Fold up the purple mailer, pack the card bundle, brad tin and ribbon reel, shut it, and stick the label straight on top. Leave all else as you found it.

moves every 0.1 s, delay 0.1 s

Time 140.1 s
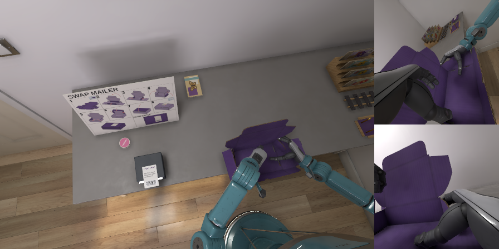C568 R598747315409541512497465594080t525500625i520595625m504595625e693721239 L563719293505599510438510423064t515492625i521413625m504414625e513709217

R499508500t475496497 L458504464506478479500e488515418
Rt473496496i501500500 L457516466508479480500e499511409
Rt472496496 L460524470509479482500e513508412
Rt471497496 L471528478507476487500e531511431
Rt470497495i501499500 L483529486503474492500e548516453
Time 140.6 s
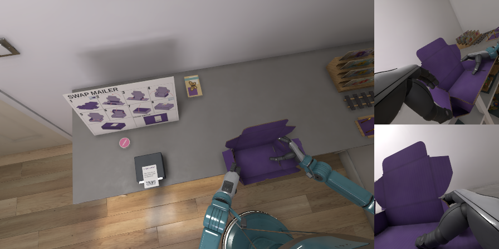C568 R598746315409540512497466594081t522499624i520595625m504595625e693721239 L545720277532591526477534409064t515492625i521413625m504414625e509715175

Rt470497495 L495528494500473496500e563521474
Rt470497494i501499500 L502525499498473499500e570522489
Rt470497494 L503519501497478500500
Rt469497494 L503512501498486501500e536507500
Ri501499501 L501507502499493501500e514502500
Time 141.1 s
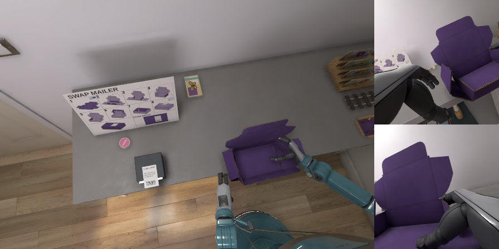C568 R597746315409540512498466594082t520498624i521595625m504595625e692722238 L539734272523587544527538411064t515492625i521413625m504414625e539724161

L501503502499498500500e504500501
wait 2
Rt471498494i501498500
hold
Rt471498495
Rt472498495 L499501502
Rt473498495
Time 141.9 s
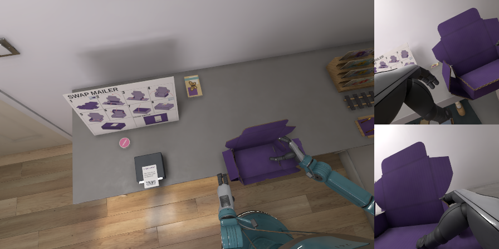C568 R597746315409539512498466594083t519498624i521595625m504595625e692722238 L539735272520587544532537413064t515492625i521413625m504414625e543725161

Rt472498495
L500500501
hold
L502502502498499499500
L504505504494497497500e496503509
Rt471498494i500499500 L506509505489495495500e490504516
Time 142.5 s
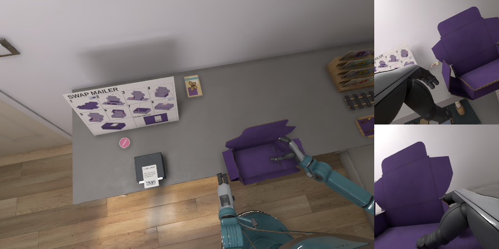C568 R597746315409540512498466594082t520498625i522595625m504595625e692722238 L539736273521588543533535412064t515492625i521413625m504414625e543725162

L506511506486494494500e490504523
Rt470499494 L510508506487491495500e501505524
L515501506491488496500e513505520
Rt472500495i500499501 L519496504497485499500e521504511
L521493502503484503500e525502501
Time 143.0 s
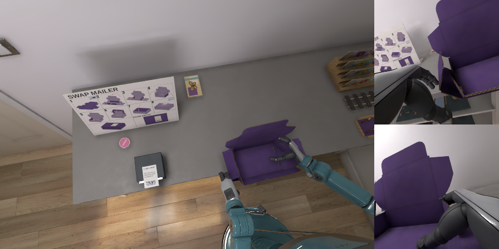C568 R597746315409540512498466594082t519498624i521595625m504595625e692722238 L544739274523593529548515413064t515492625i521413625m504414625e543727172

Rt473500495i500498501 L521494502507486505500e524501495
Rt474500495 L521495503508488507500i500501500e520500494
L518497507507492506500e510500500
Rt475500496i500497500 L512498512504496504500e499501510
Rt474500496 L508499515503497503500e493502516
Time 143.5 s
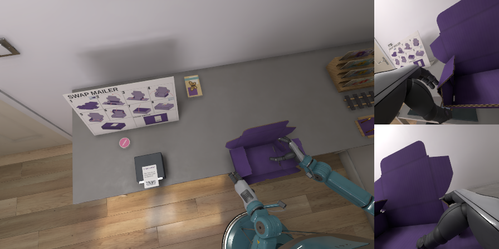C568 R597746315409539513498466594083t519498624i521596626m504595625e692722238 L555736276507590543566528430064t515492625i521414625m504414625e553728171

Rt478500497 L507499516504495504500e494502516
L508498514505494506500e498501516
L511497513506493508500e501501516
L515497511504494509500i500501501e503501519
Rt476500497i500499500 L517498510499495509500t502499500e504500524
